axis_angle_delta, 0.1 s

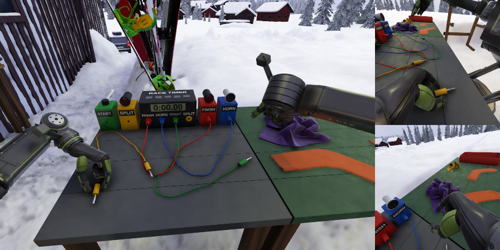R 588 -306 939, 63 18 -76, 26 -97 -1, 19, tips 15 23 124, 15 70 125, 7 44 74, -10 40 66, -21 39 60. L 476 211 793, -63 -9 -77, -14 99 0, 12, tips 17 -27 124, 16 -64 124, 7 -43 74, -10 -40 65, -21 -39 59. Base. Camera 109 -11 1219, 84 -10 -54, -11 -99 0

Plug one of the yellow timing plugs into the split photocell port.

right position: 0.1 0.0 -0.1; rotation: -0.65 0.76 0.10 0.1; thumb: 0.0 0.0 0.0; index: 0.0 0.0 0.0; middle: 0.0 0.0 -0.1; ring: 0.0 0.0 0.0; little: 0.0 0.0 0.0
left position: -0.1 -0.1 -1.1; rotation: 0.86 0.51 -0.04 0.4; gripper: 0.0; thumb: 0.0 -2.1 -0.6; index: 0.2 1.5 -0.5; middle: 0.0 0.0 -0.3; ring: 0.0 0.0 -0.2; little: 0.0 -0.1 -0.3
base: 0.0 0.0 0.0
